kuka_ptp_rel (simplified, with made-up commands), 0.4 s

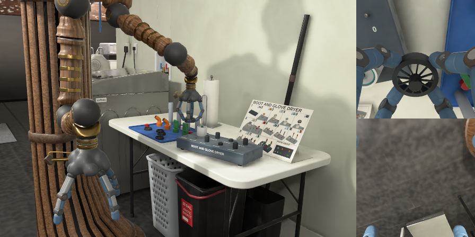R joints 5 -5 50 112 4 -109 -119, 301 -601 91, 0 0 -100, 42 91 0, 195, tips 0 -110 179, 109 0 179, 0 109 179, -109 0 179. L joints -35 67 117 119 -56 -79 -93, 454 441 155, 0 0 -100, -100 0 0, 58, tips 0 39 178, 40 -1 178, 0 -39 178, -38 0 178. Torso joints 493. Base. Camera 719 -1440 547, -17 96 -20, 98 18 2

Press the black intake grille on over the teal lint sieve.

R: PTP_REL {A1 -0.01, A2 -0.04, A3 -0.02, A4 0.14, A5 0.02, A6 -0.10, A7 0.04}
L: PTP_REL {A1 -3.70, A2 3.66, A3 -2.13, A4 -4.30, A5 -5.03, A6 2.66, A7 9.12}
L: GRIP(43.3)
